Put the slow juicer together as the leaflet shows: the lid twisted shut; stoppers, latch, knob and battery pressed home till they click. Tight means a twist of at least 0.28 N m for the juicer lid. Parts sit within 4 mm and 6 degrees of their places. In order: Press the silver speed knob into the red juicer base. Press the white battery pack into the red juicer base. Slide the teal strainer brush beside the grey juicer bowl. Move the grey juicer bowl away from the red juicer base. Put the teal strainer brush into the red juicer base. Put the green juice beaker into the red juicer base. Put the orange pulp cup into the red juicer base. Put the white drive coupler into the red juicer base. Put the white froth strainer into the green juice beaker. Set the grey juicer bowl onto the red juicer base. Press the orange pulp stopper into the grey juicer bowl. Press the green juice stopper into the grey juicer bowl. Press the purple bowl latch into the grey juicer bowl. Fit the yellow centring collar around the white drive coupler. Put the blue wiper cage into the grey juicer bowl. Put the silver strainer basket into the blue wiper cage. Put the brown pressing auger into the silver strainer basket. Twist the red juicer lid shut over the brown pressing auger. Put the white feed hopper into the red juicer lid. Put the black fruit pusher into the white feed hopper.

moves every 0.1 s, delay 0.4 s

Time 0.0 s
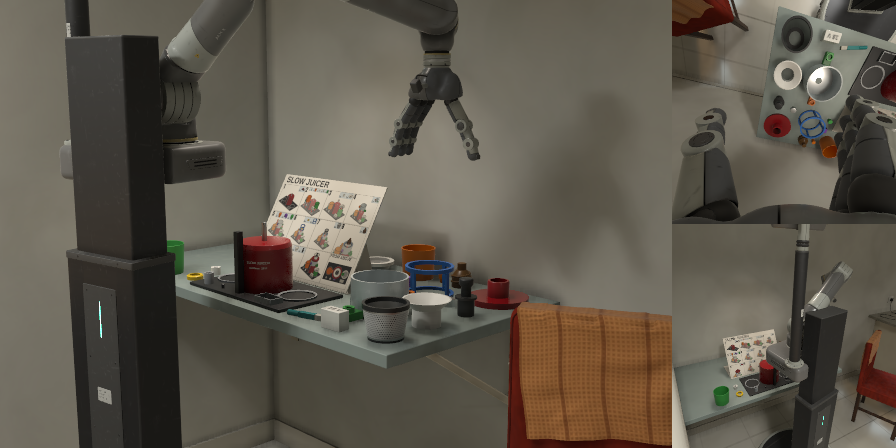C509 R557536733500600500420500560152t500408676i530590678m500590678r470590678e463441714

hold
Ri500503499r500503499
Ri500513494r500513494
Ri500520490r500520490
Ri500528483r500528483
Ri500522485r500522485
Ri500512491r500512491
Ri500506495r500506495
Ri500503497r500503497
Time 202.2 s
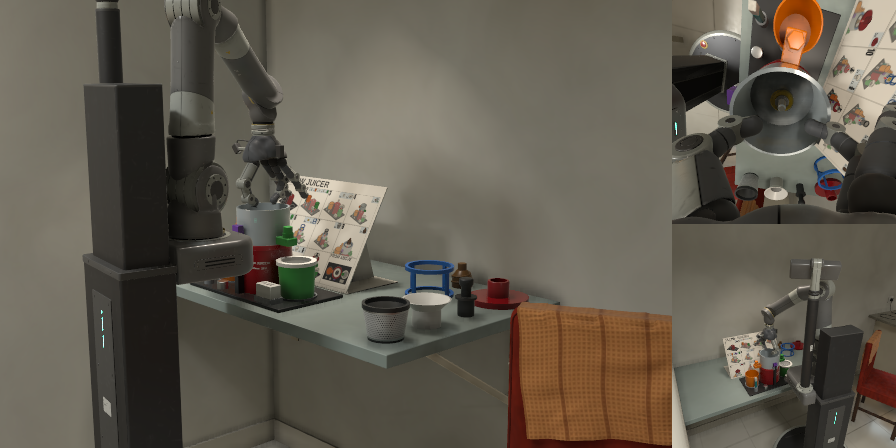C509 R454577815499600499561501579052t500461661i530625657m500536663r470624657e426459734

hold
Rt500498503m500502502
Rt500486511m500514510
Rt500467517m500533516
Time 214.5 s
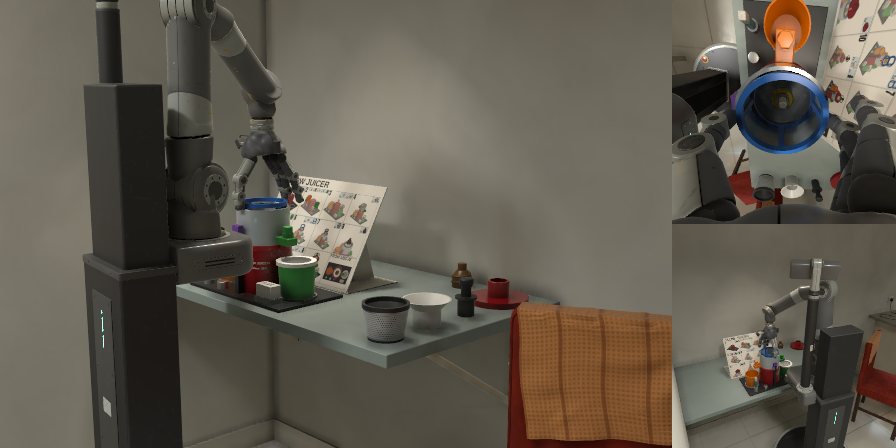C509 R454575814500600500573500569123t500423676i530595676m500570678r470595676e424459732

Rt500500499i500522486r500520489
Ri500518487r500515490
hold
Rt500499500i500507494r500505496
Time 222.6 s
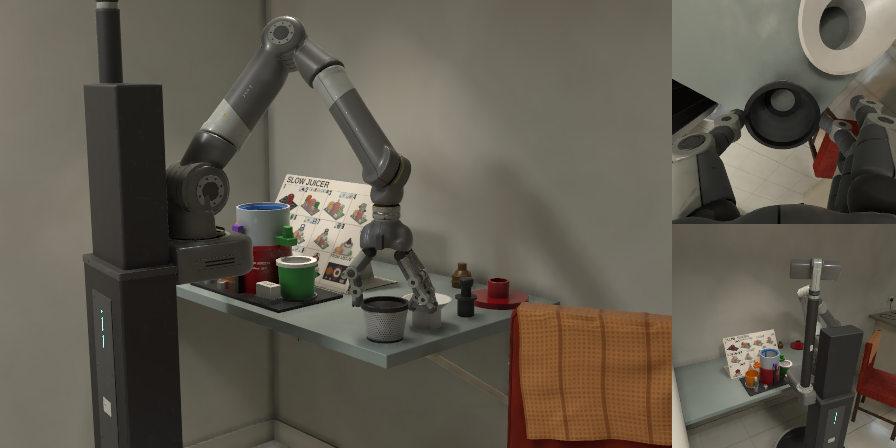C509 R529615711500600500596500472097t500436676i530595676m500556678r470603673e475480761

Re506519522
Re506521522
Re506522521
Re506523520
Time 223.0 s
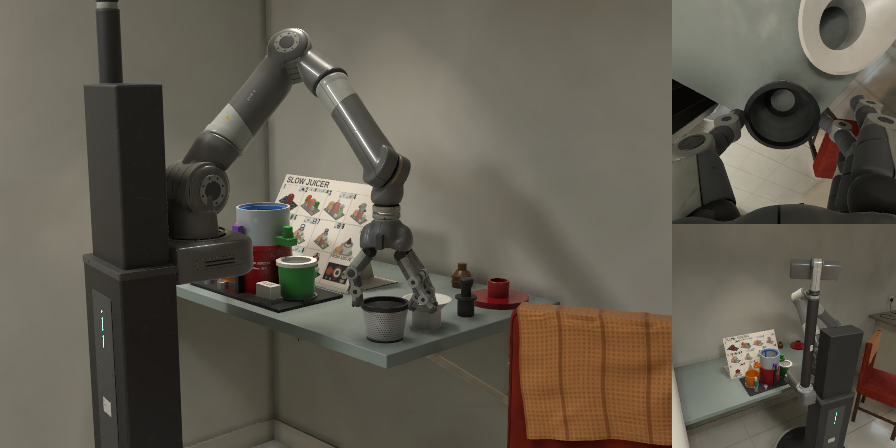C509 R529615711500600500596500472097t500436676i530595676m500556678r470603673e477486771

Re507525520
R498493502
R496482505
R490473514
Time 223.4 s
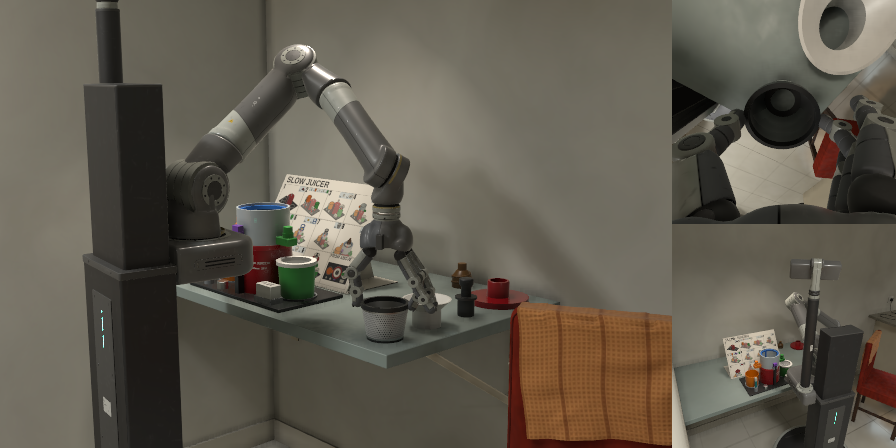C509 R529615711500600500596500472097t500436676i530595676m500556678r470603673e480495780

R482469526500501500500
R476468535
R474469536e445488521
R474469536e445494520
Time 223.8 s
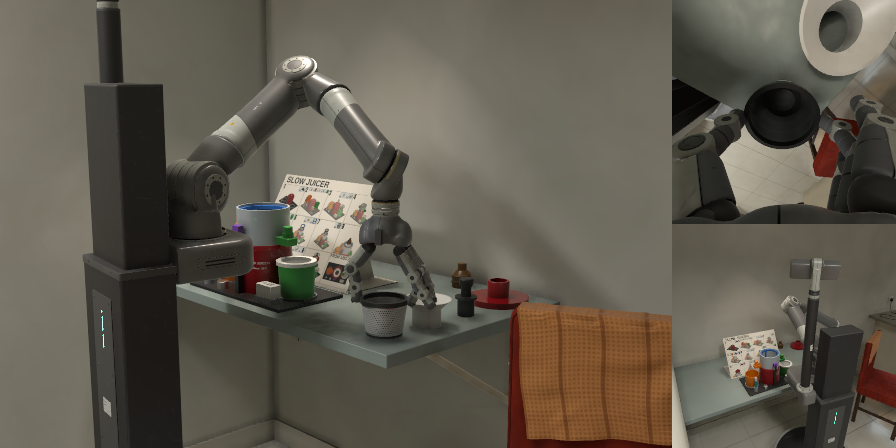C509 R528611712500600500596500472097t500436676i530595676m500556678r470603673e478499786

R475469537e443497518
R474469537e444499515
R474469537e444502512
R474470537
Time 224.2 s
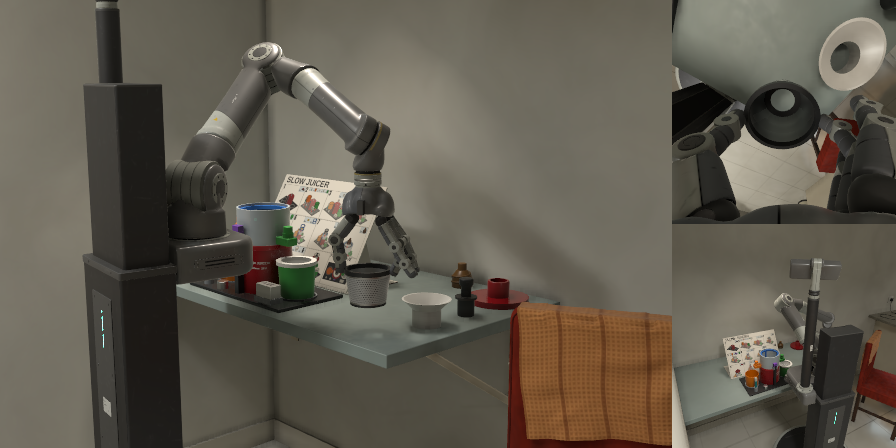C509 R518597725501600500596499471097t500436676i530595676m500556678r470603673e456492794

R474471538
R473471538
R473472538
R473473539500501501500
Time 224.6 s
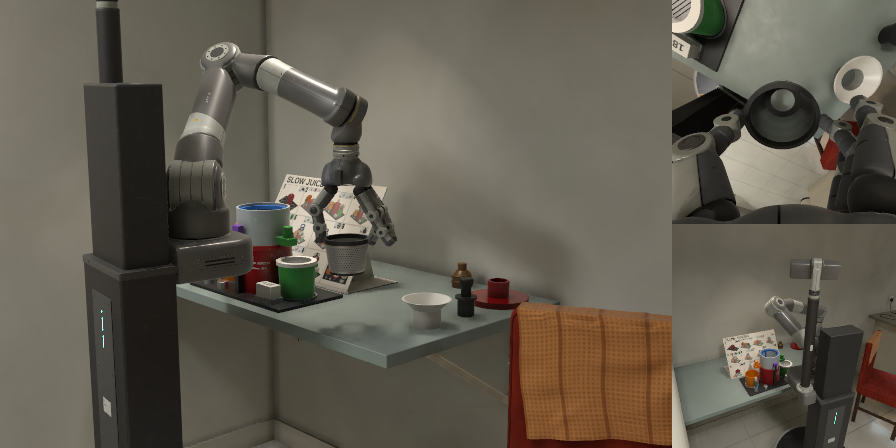C509 R507583741501600500596499471097t500436676i530595676m500556678r470603673e430492801

R473474540
R473476541
R472477540e465513493
R472477541e469515495
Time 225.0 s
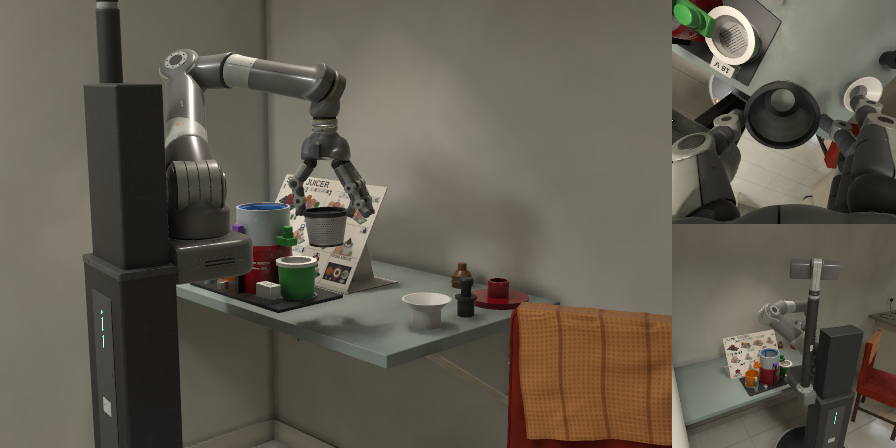C509 R494570758501600500596499471097t500436676i530595677m500556678r470603673e405496802

R472478542e472512492
R472480542
R471480542
R471481542
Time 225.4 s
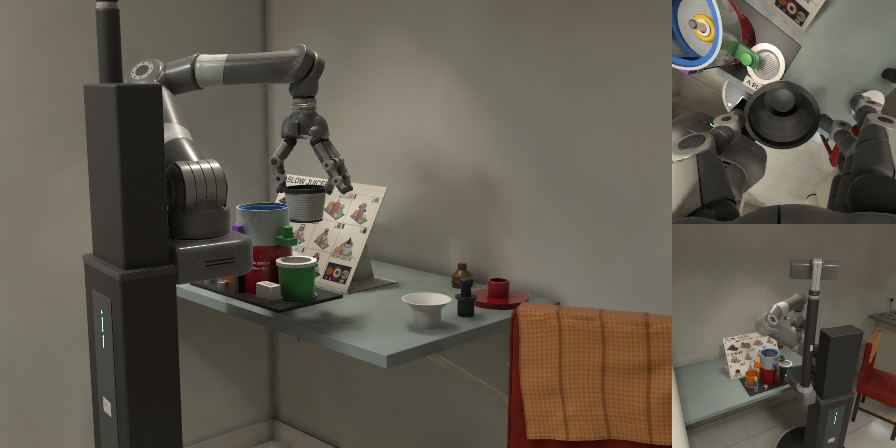C509 R482559775501600499595499470097t500436676i530595677m500556678r470603673e386503799

R471482543501501501500
R473494540
R476512535
R484523525e491525508
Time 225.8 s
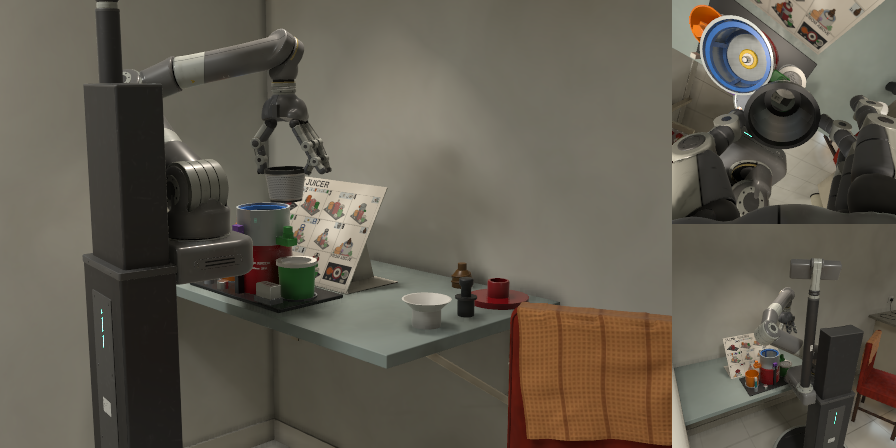C509 R469550794501600499595499470097t500436676i530595677m500556678r470603673e373508794

R493525512e495524510
R499518502
R501508499
hold
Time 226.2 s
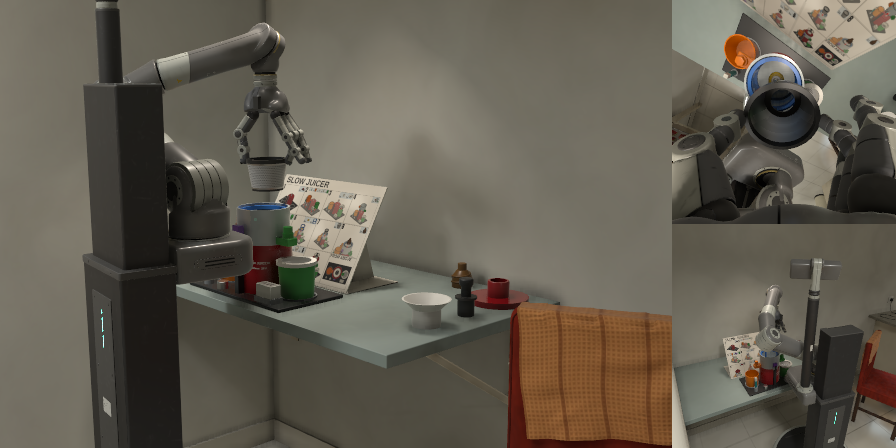C509 R456548810501600500595499469097t500436676i530595677m500556678r470603673e365513791

hold
hold
Re500495497
Re498489492
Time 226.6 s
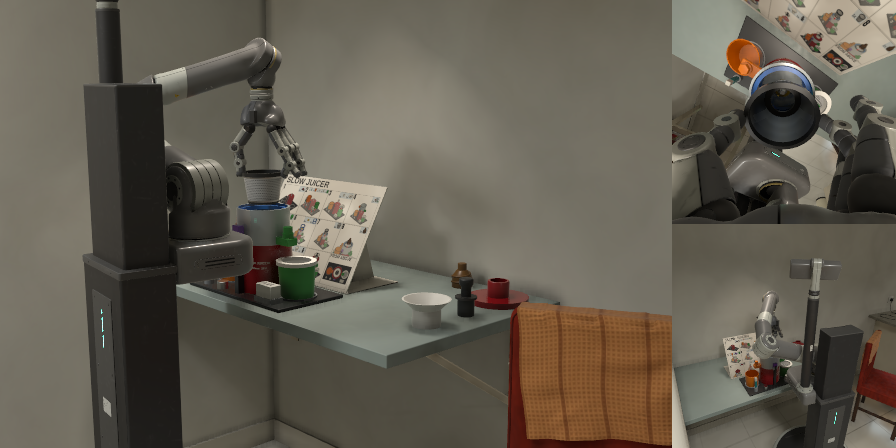C509 R455556813500600500595500469097t500436676i530595677m500556678r470603673e363520794

Re498484488
hold
hold
hold
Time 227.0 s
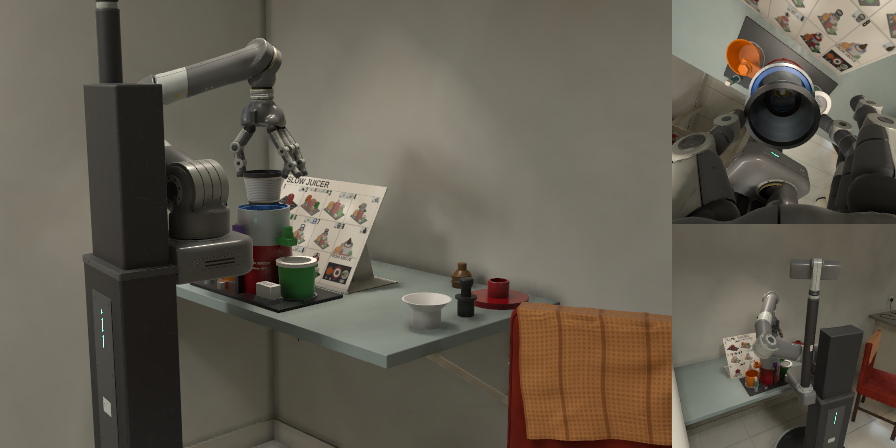C509 R455556813500600500595500469097t500436676i530595677m500556678r470603673e364519794

hold
R500500500
R499504500500500501500
R499508500499500501500
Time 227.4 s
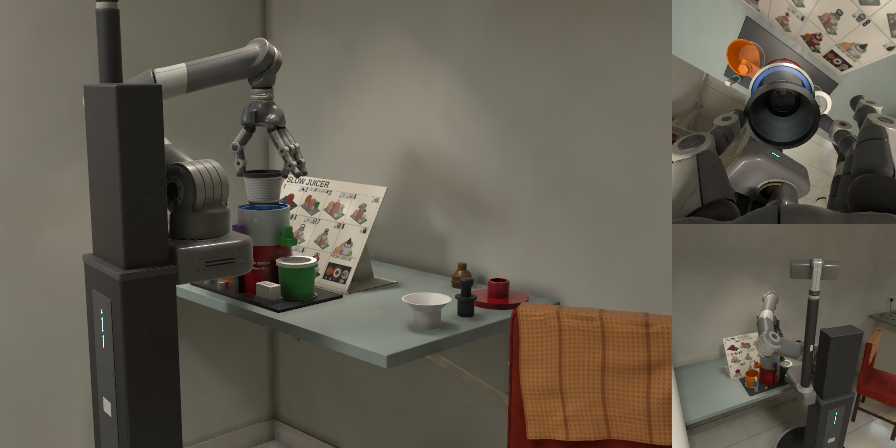C509 R455556813500600500595500469097t500436676i530595677m500556678r470603673e363515790

R500510500
R500511500
R500514499
R500517500
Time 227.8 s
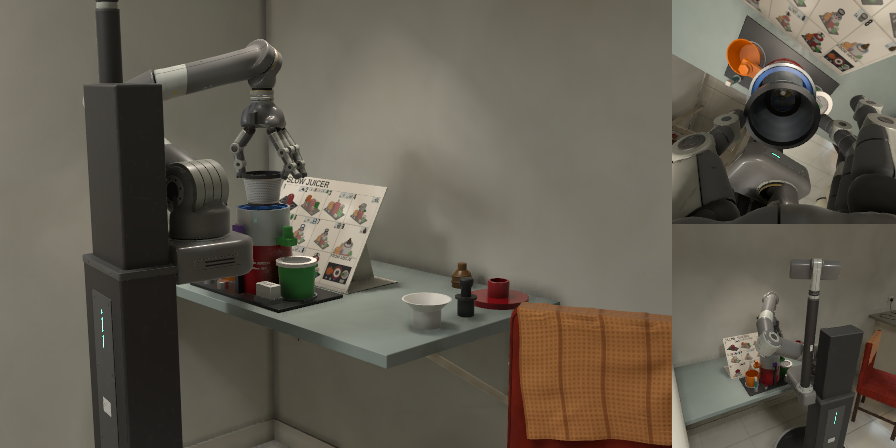C509 R454557814499600500595500469097t500436676i530595677m500556678r470603673e363515791

R500519500
R500519500
R500517499
R500514499
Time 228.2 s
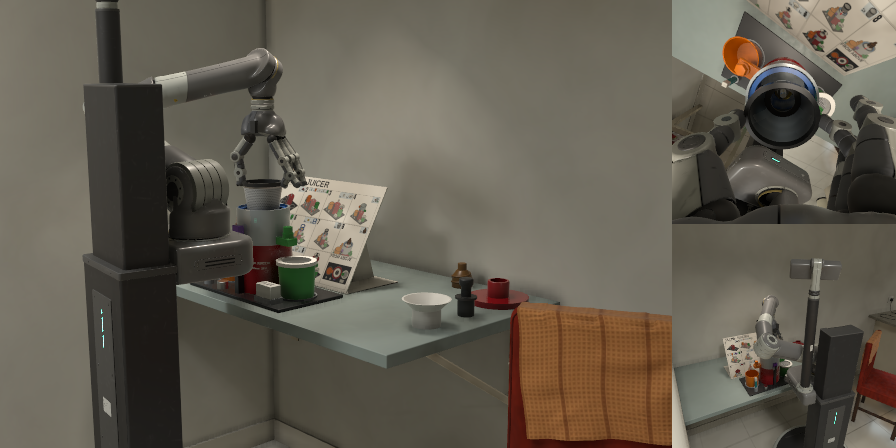C509 R454563814499600499595500469097t500436676i530595677m500556678r470603673e362519792

R500510500
R500508500
hold
hold
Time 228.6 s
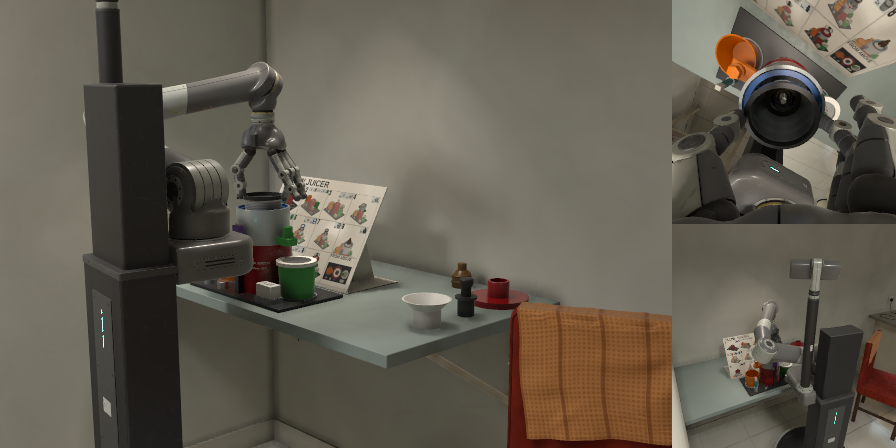C509 R454571813499600499595500469097t500436676i530595677m500556678r470603673e361525794

hold
hold
R500500500t500507500m500489500r500504498
Rt500502500m500496500r500501499
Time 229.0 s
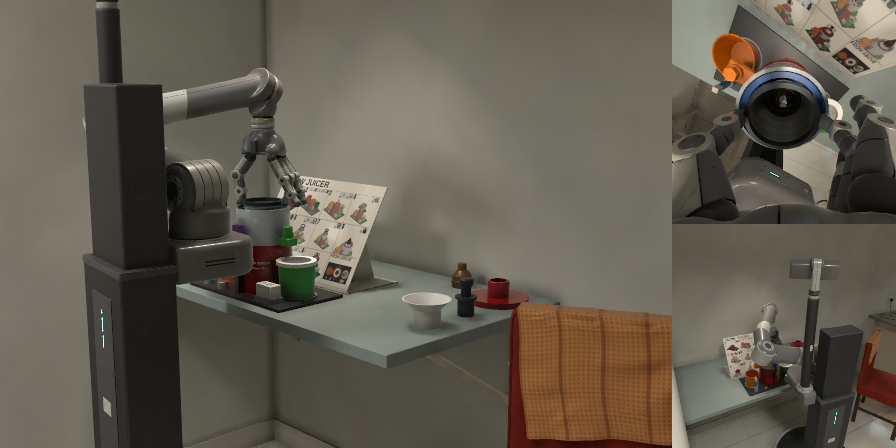C509 R454574814499600499595500469097t500436676i530595677m500556678r470603673e361528795

Rt500499500m500501500r500499500
Rt500498500m500502500r500499501
Rt500497500m500503500r500496502
Rt500495500m500504500
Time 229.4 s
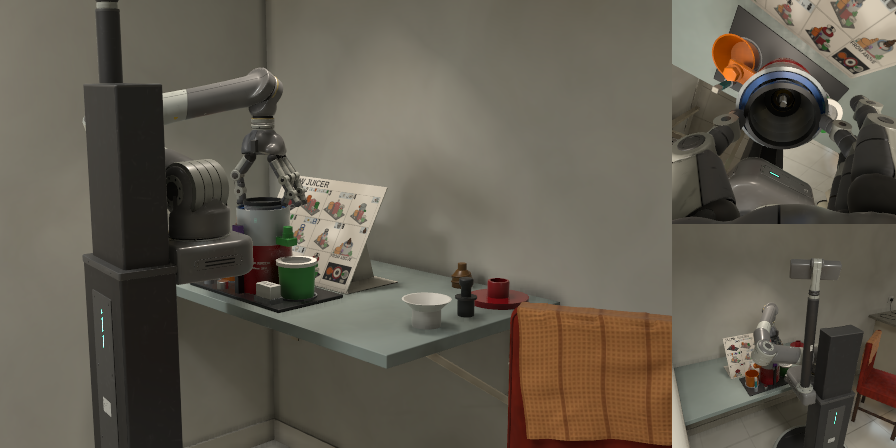C509 R454574814499600499595500469097t500436676i530595677m500557678r470605672e361528795

Rt500498500i500513493m500505500r500510494
Ri500517491r500516489
Rt500501500i500517490r500518487
Rt500501500i500515490r500509493
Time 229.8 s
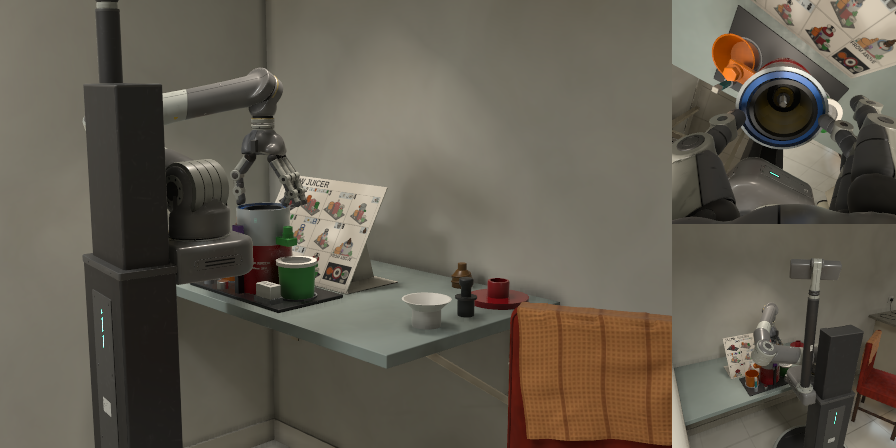C509 R454574814499600499595500469102t500434676i530595677m500559678r470602674e361528795

Rt500501500i500511491r500508494
Ri500510492
Ri500506494r500505496
R503498498500498500500r500505495
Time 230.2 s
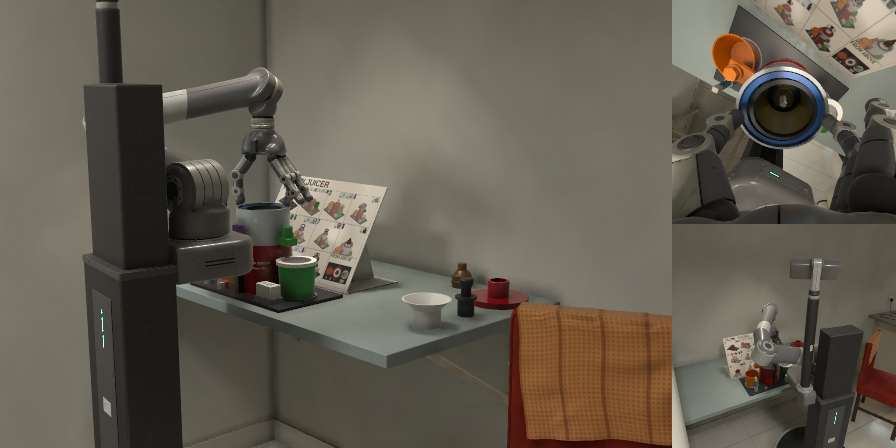C509 R454574814499600499595500469107t500433676i530612667m500563678r470614666e361528795

R512493494500493500500i500501499r500505496
R522489490500487499500i500505496r500504496
R531489485499481499500i500505496
R537493482499477499500t500506500m500494500
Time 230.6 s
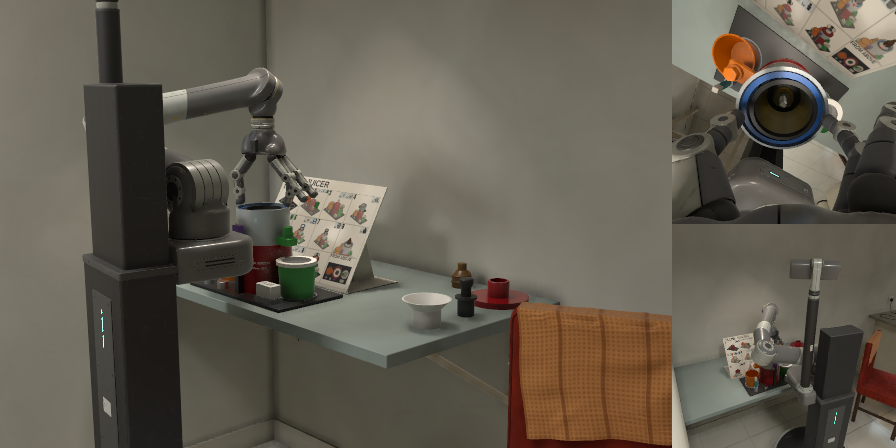C509 R454574814499600499595500470106t500434676i530623659m500563678r470620661e361528795

R541497481499475499500t500512500m500489500
R543501481499475499500m500488500e533473506
R543505482500476498500t500508500i500501499m500488500
R542507482500477498500t500505500m500488500
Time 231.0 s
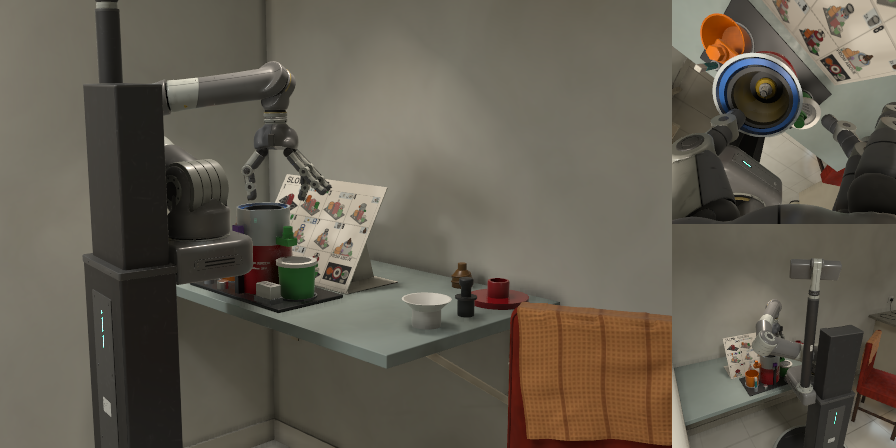C509 R465570808500600498600500493106t500434676i530625657m500563678r470621660e367518796

R542508481499478498500t500505500m500488500
R542509483500478497500t500506500m500488500
R543510484500478497500t500511500m500488500e538482500
R543511484500478497500t500512500m500488500e540483499
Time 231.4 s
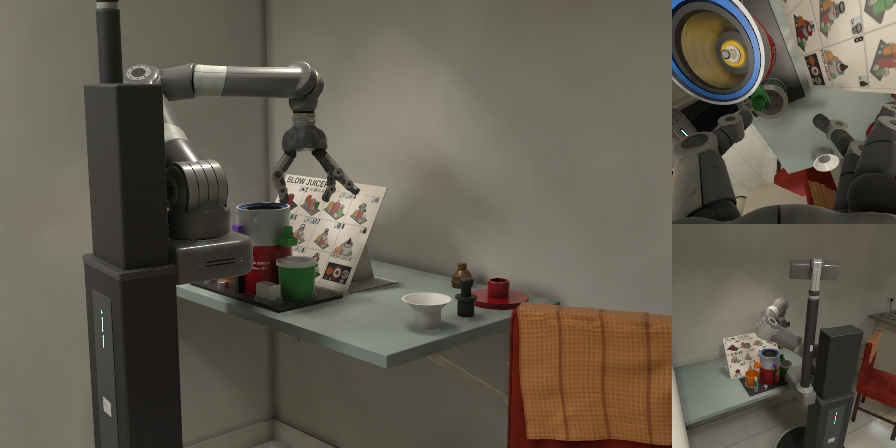C509 R484571801502600498595499530081t500445676i530623658m500550678r470621661e382504798

R543512486501479497500t500512500m500494500e542483496
R543511488501479497500t500512500m500496500e543484494
R544512490501477497500t500501499m500497499e545487493
R544513495501476498500t500503499i500500499m500492498r500502498
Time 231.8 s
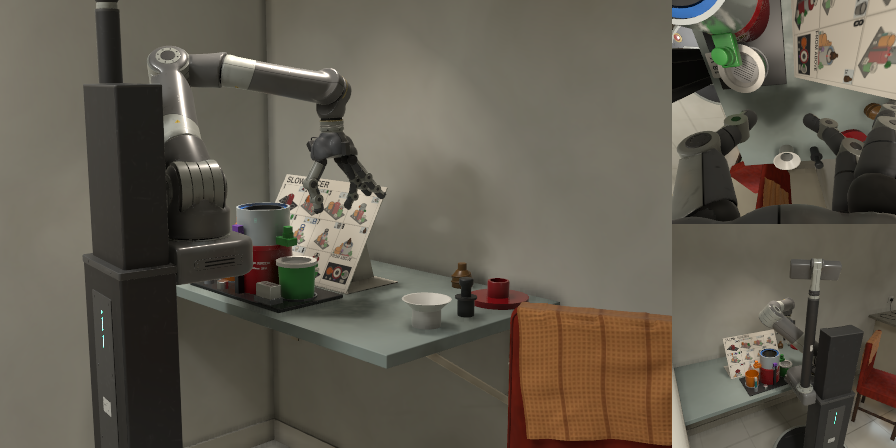C509 R503575793504600499580497560059t500453676i530623659m500535678r470621661e400494798

R544513500500476498500t500505500i500502498m500499500r500504496
R543513504500475497500t500505500
R541515508500475497500t500504500e540504497
R539515512501475498500t500501500i500503497m500499500e539509499
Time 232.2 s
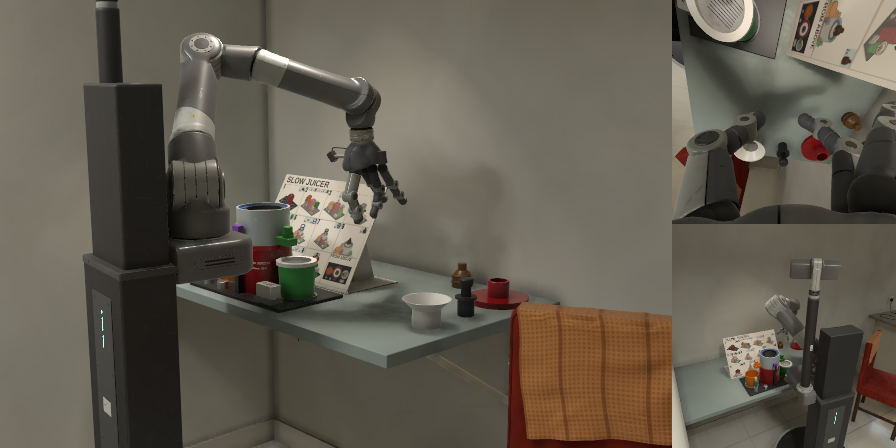C509 R522580789506600503554495584043t500462676i530623659m500529678r470621661e420486796

R538516516501474498500t500503499i500501499m500494498r500503498e538511499
R537516519501475498500t500502500i500504496m500501500r500505496e537513500
R536516523500475498500e536516500
R536517525500476498500e535519500
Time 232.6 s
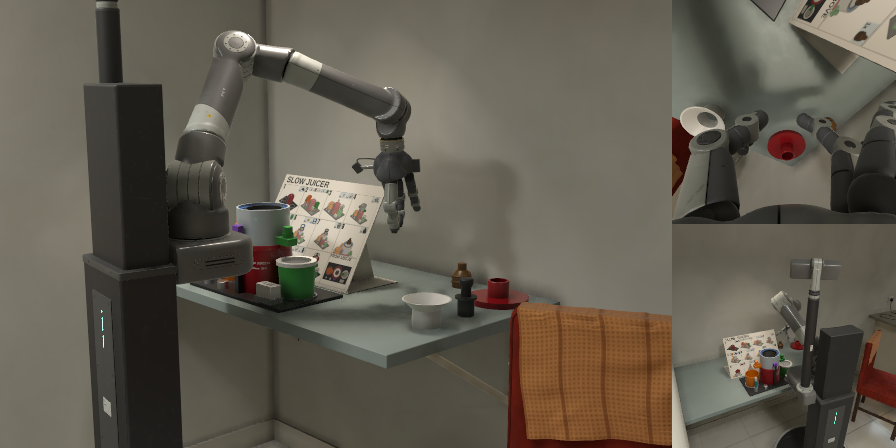C509 R541587792507600505519494598038t500466676i530622660m500528678r470620661e440485793

R535518526501477498500e534522501
R534519527501478498500i500503497r500502498e534525501
R533520528501479499500e534527500
R532520528502481499500e534529499
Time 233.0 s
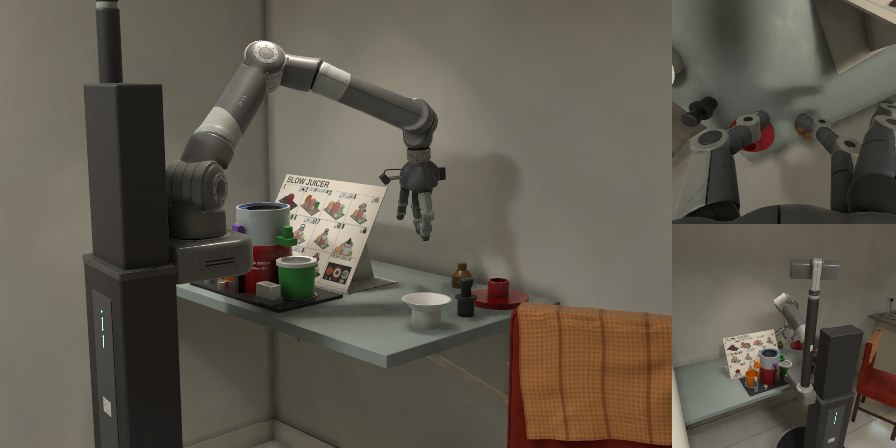C509 R557593801506600507480494598036t500468676i530621660m500528678r470623658e457491793

R531520527502482499500e533532497
R528519525501484499500i500503497
R522516520501488499500
R513511514501492499500
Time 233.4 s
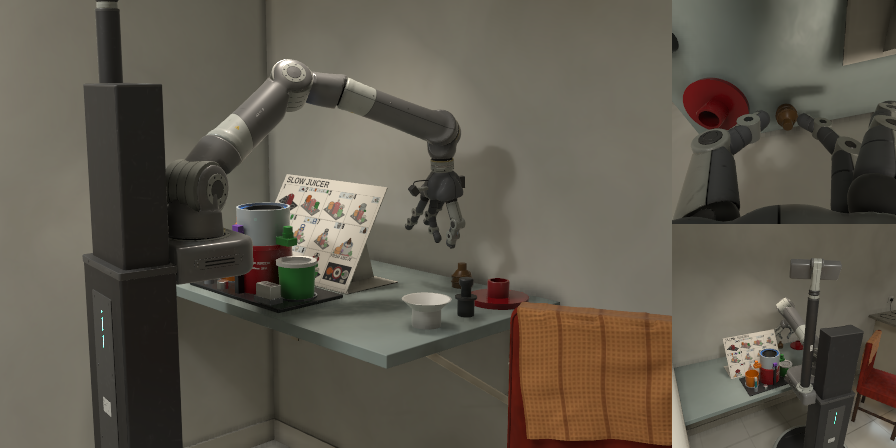C509 R572601813504599509450494586037t500468676i530620661m500529678r470623659e473503793

R505505507i500503497
hold
Ri500503497
Ri500503497
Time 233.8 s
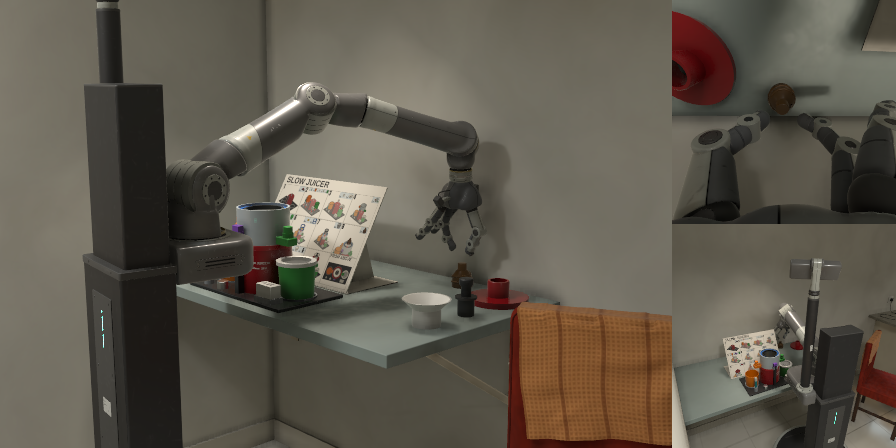C509 R583608823503599511432494573037t500468676i530619662m500529678r470623659e487516792

R500504500501500500500i500503497
R501512500i500504496
R501519499
R500519500i500506495
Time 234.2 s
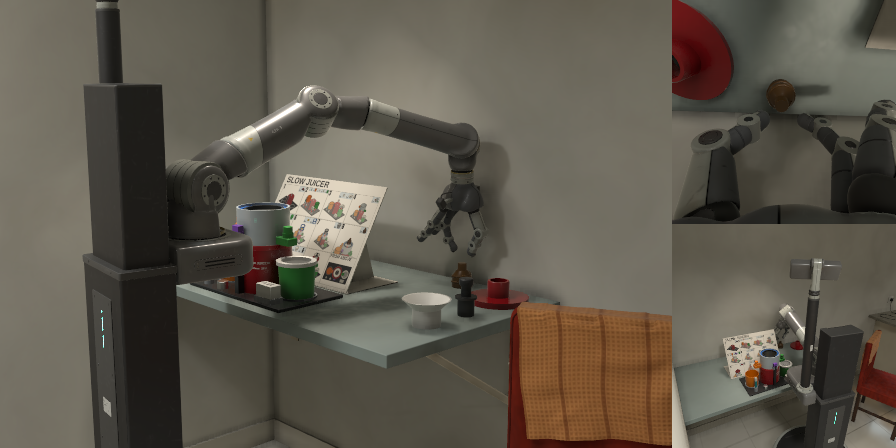C509 R584609824503599512431494572037t500468676i530617664m500529678r470623659e488518791

R499516500
R500513500
R500510500i500505496
Ri500505496
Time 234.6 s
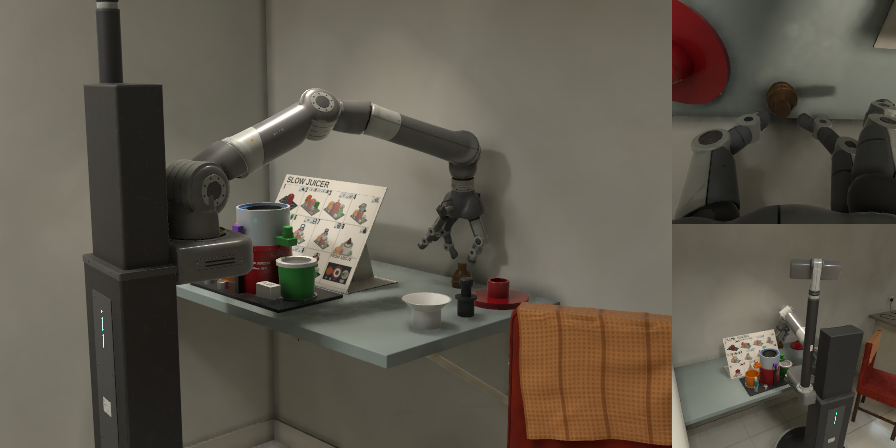C509 R584614824503599512431493572037t500468676i530615665m500529678r470623659e489520792

Ri500505496
Ri500504496
Rt500506500i500503497m500494500r500502498
Rt500511500m500488500
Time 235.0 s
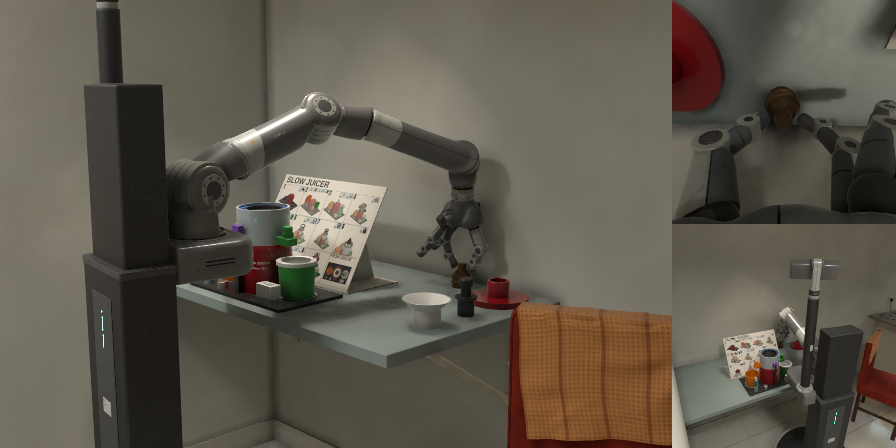C509 R584620824503599512431493572037t500468676i530619662m500529678r470623659e490522792

Rt500511500m500488500
Rt500511500m500494500
Rt500501499i500499501m500497498r500502498
Rt500504497i500494505m500490495r500499501
